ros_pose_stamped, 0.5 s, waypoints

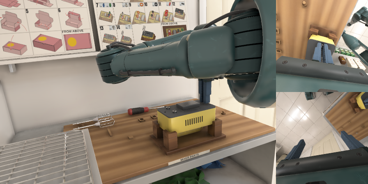R 415 -27 1236, 0 0 -100, 0 100 0, 110. L 361 245 1016, 0 0 -100, -85 -53 0, 7. Base. Camera -270 352 1213, 95 18 -25, 16 -98 -9
right_pose: {position: {x: 0.4154, y: -0.0269, z: 1.2360}, orientation: {x: 0.000, y: 1.000, z: 0.000, w: 0.000}}
right_gripper: {position: 0.1100}
left_pose: {position: {x: 0.3608, y: 0.2448, z: 1.0157}, orientation: {x: -0.875, y: 0.485, z: 0.000, w: 0.002}}
left_gripper: {position: 0.0073}
base: {forward: 0.0000, left: 0.0000, turn_left: 0.000}

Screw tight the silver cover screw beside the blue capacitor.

right_pose: {position: {x: 0.4156, y: -0.0268, z: 1.2362}, orientation: {x: 0.000, y: 1.000, z: 0.000, w: 0.000}}
left_pose: {position: {x: 0.3627, y: 0.2447, z: 1.0146}, orientation: {x: -0.454, y: 0.891, z: -0.002, w: 0.002}}
left_gripper: {position: 0.0004}
base: {forward: 0.0001, left: 0.0000, turn_left: 0.000}
